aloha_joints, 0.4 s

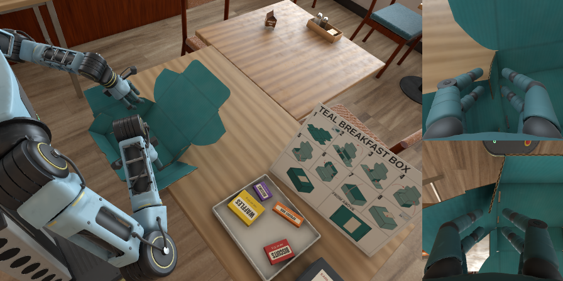R joints 27 47 -58 136 37 -98 -21, 338 -139 95, 21 1 -98, -2 100 0, 30, tips 18 -23 131, 19 23 131, -19 24 131, -19 -23 131. L joints 20 44 -50 127 19 -80 141, 441 138 93, 52 -9 -85, -17 -99 0, 30, tips 18 23 131, 19 -23 131, -19 -23 131, -19 23 131. Torso joints 732. Base. Camera 122 -582 899, 44 41 -80, 78 -61 11
[0.350, 0.772, -0.877, 2.215, 0.333, -1.394, 2.464, 0.27, 0.018, 0.023, 0.131, 0.019, -0.023, 0.131, -0.019, -0.023, 0.131, -0.019, 0.023, 0.131, 0.467, 0.817, -1.010, 2.366, 0.642, -1.714, -0.372, 0.27, 0.018, -0.023, 0.131, 0.019, 0.023, 0.131, -0.019, 0.024, 0.131, -0.019, -0.023, 0.131, 0.732, 0.000, 0.000, 0.000]

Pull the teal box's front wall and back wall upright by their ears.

[0.331, 0.770, -0.901, 2.178, 0.299, -1.344, 2.472, 0.26, 0.018, 0.023, 0.132, 0.019, -0.023, 0.131, -0.019, -0.023, 0.131, -0.019, 0.024, 0.131, 0.444, 0.822, -1.033, 2.338, 0.605, -1.668, -0.379, 0.27, 0.018, -0.023, 0.131, 0.019, 0.023, 0.131, -0.019, 0.024, 0.131, -0.019, -0.023, 0.131, 0.732, 0.000, 0.000, 0.000]
